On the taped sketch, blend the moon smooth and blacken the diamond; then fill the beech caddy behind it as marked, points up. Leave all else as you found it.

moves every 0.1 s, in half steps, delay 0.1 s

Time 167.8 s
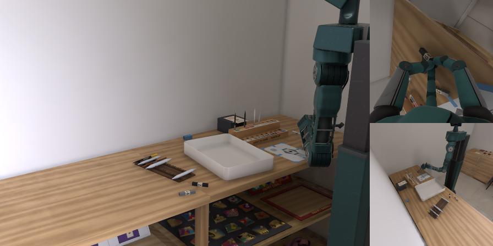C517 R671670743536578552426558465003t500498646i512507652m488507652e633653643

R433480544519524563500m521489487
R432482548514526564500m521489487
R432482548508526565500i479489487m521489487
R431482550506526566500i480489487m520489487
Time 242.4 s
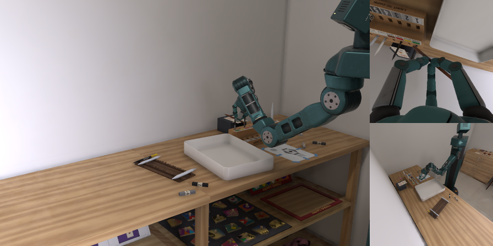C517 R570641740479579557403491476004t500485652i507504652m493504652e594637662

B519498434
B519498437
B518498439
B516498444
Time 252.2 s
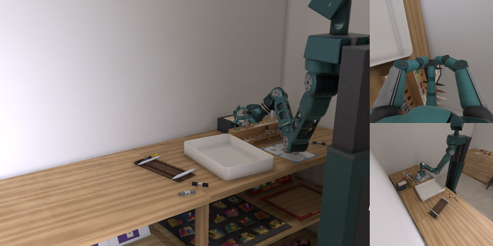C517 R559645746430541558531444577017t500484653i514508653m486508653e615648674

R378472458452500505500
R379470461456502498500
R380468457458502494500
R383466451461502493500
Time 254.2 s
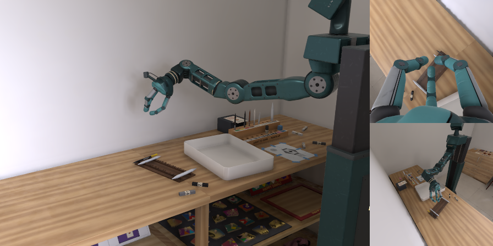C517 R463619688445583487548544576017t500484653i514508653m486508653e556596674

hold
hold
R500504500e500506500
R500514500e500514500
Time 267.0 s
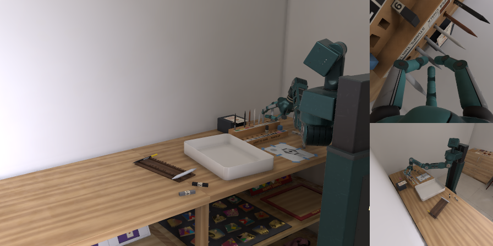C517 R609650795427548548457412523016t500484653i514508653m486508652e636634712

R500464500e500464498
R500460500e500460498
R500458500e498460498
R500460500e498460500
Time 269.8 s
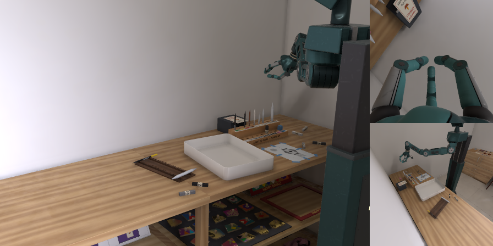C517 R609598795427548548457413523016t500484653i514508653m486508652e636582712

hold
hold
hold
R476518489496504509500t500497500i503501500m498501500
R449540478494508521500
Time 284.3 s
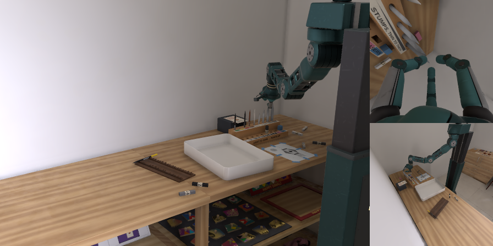C517 R612637798506560580506420560023t500481653i518510653m483510652e617599698

R427472433486526532500
R414478418485530536500
R407486411485530538500
R407500409484526540500
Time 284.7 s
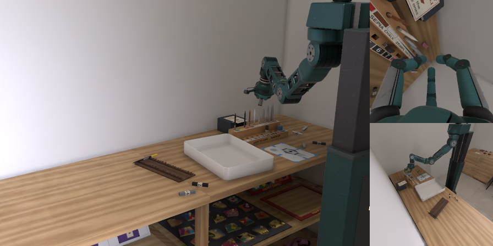C517 R596631783506569572537431563024t500480653i518510653m483510652e611605691

R407512409484524540500
R412520408483522537500
R416526405481518537500
R423532402481514535500
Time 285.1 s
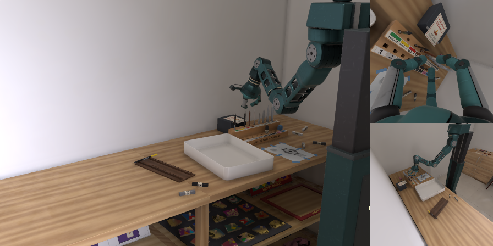C517 R576634763497578563565454561024t500480653i518510653m483510652e607615681

R428536397480510533500
R435538394478506530500
R441538393478502530500
R445536392478500528500
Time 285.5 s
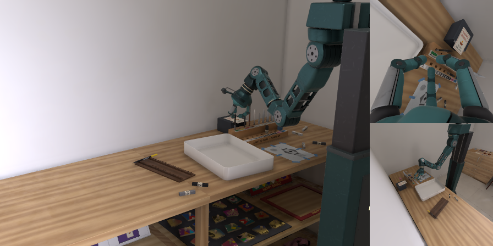C517 R560642740482584551577480561024t500480653i518510653m483510652e608624667

R446534390479498526500
R446532388479498525500
R444528390479496525500
R444524390479496525500
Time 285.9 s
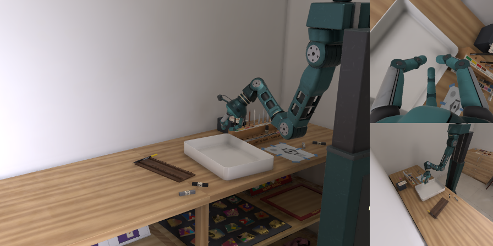C517 R547650715465586537578505563024t500480653i518510653m483510652e611631651

R442520389477496524500
R440518389475496522500
R439516391476496520500
R437514390474498519500
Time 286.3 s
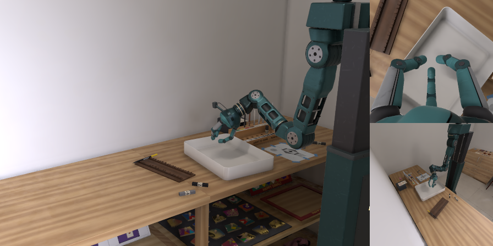C517 R534654690449584521573529561024t500480653i518510653m483510652e615634639

R440514389472498519500
R444514388470498517500
R448516386469500514500
R453518385467500512500
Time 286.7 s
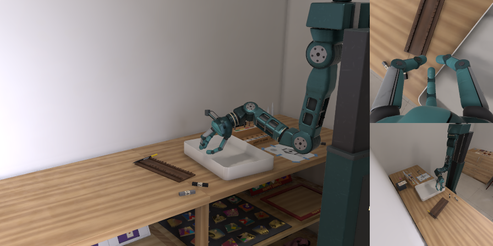C517 R520657665439579504568550554024t500480653i518510653m483510652e619635632

R457520382468500508500
R464524381468502506500
R473530383467504504500
R482536389469502500500
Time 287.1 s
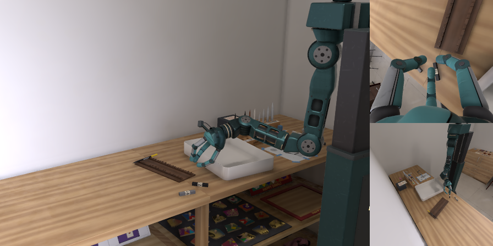C517 R511662639435574486565565538024t500480653i518510653m483510652e622635629

R490542413476502497500
R497544442484502499500
R499540471492502500500
R500532492
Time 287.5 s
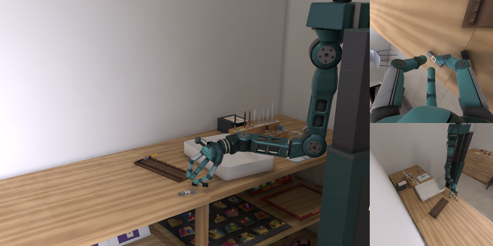C517 R509671621435572475567570526024t500480653i518510653m483510652e623636628

R500518500
R500506502
hold
R500500500
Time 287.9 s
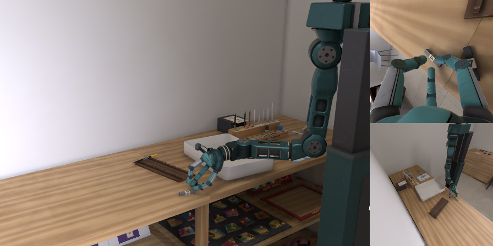C517 R509674621435572475567570526024t500480653i518510653m483510652e623636628

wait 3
R500510498500498498500
R501520496
R500522498
R500518500
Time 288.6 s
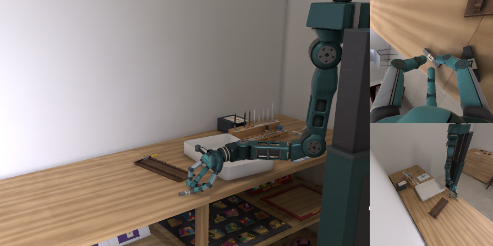C517 R509677621435572475567569527024t500480653i518510653m483510652e622635628

R500512500
R500504500
hold
hold
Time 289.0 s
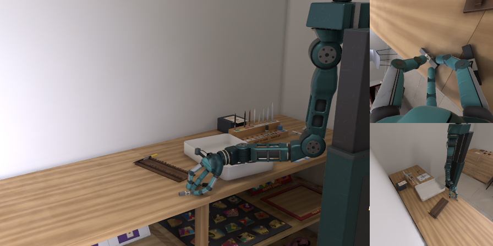C517 R509679621435572475567569527024t500480653i517510653m483510652e622635628

R500502500t500505500i495497499m504498500
R500504500
R500504500t500505500i495497500m504498500
Rt500505500i496498500m504498500
Rt500501500i499500500m501500500
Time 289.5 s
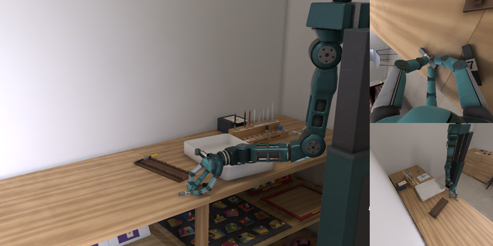C517 R509679621435572475567569527014t500486653i513507653m486508653e622635628

Rt500504498i494497497m506497497
Rt500508495i488493492m512493493
Rt500514492i481489487m519489488
Ri481489487m519489487
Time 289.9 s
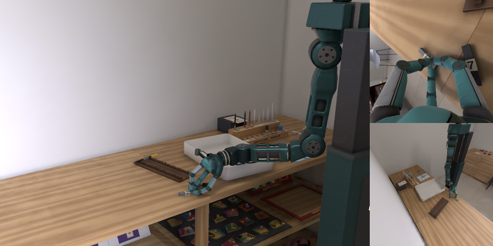C517 R509680621435572475567569527005t500494648i511507651m488507652e622635628

Rm519489488
Rt500502499
hold
hold
R502472511506498503500
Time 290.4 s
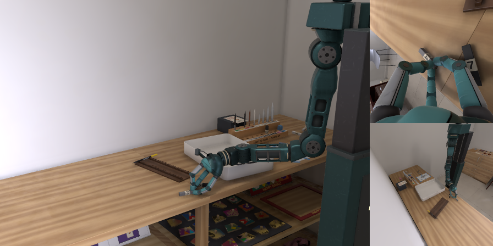C517 R509680621435572475567569527003t500497646i511507651m488507651e622635628

R508442524513494505500i481490488m519490488
R520434555533490508500m519490488
R533438586551486510500m519490488
R544446602560484507500m519490488
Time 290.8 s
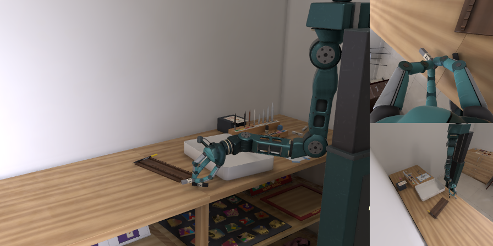C517 R513667632433573487561564547003t500497646i511507651m488507651e626636628

R549454605563484502500m519490488
R551460605560484495500i481490487m519490488
R555466606557484490500t500501499i481490487m519490488
R555468606554486486500i481490487m519490488
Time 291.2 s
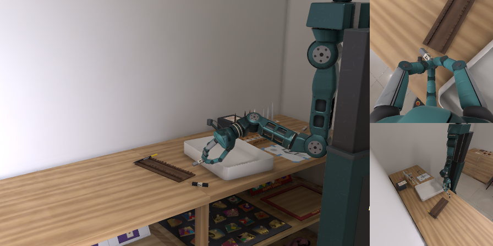C517 R525658656434574512554535577003t500497646i511506651m488507651e626636627

R555472608550486483500i481490488m519490488
R554474610545488480500i481490488m519491488
R556476610543488480500i481491488m519491488
R561480607540488481500t500501500i481491488m519491488
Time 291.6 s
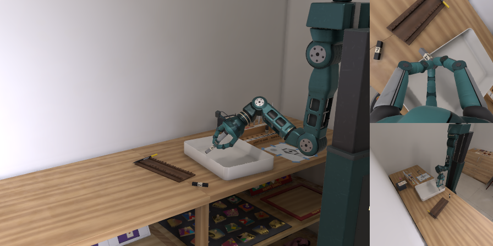C517 R538652680442575533548499588003t500497646i511506651m488507651e621635633

R563484606538488485500i481491488m520491488
R566488604539488487500i481491488m520491488
R570492603541488487500i480491488m520491488
R572496603541486485500i480491488m520491488
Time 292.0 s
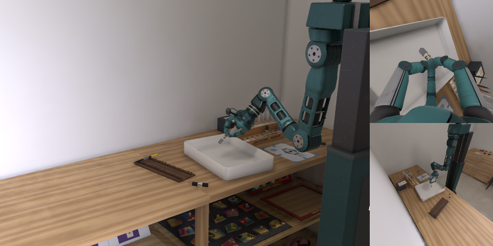C517 R553649703446569549539469587003t500497647i511506651m488507651e619635639

R570500605542484484500i480491488m520491488
R568504604538482481500i480491487m520491487
R565506608537480478500i480491487m520491487
R563510610532480473500i480491487m520491487
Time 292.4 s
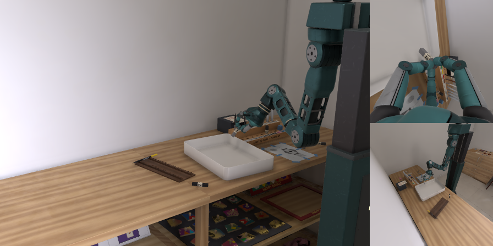C517 R569649726447560560521440578003t500497647i511506651m488507651e619633648

R560512611528480471500i480491487m520492488
R560510611525478466500i480491487m520492488
R561508609522476461500i480491487m520492488
R563506606518474459500i480491487m520492488
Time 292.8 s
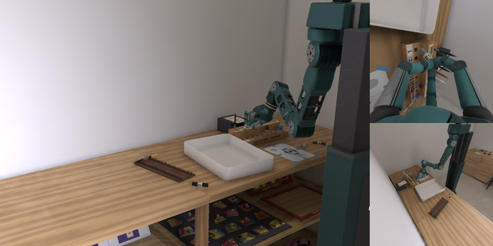C517 R583652750452561563491425566003t500497647i511506651m488507651e619627665

R563506596514472460500i480491487m520492488
R553514573506478467500i480491487m520492488
R538526548503484474500i480491487m520492488
R518532522503492486500i480491487m520492488
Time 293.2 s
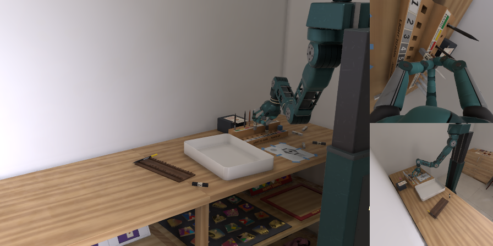C517 R595655766457569559462427558003t500497647i511506651m488507651e620619679

R503530505i479491487m520492488
R498518500i479491487m520492488
R498506500i479491487m520492488
Ri480492487m520492488
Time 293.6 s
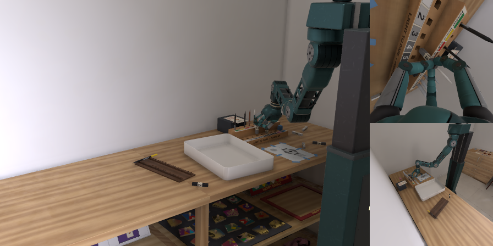C517 R596660767458569559460428557003t500497647i511506651m488507651e620619679

Ri480492487m520493488
Ri479492487m520493488
Ri479492487m520493488
Ri479492487m520493488
Ri479492487m520493488
Ri479492487m520493488
Ri479492487m521493488
Ri479492487m521493488
R502502500494504497500i479492487m521493488
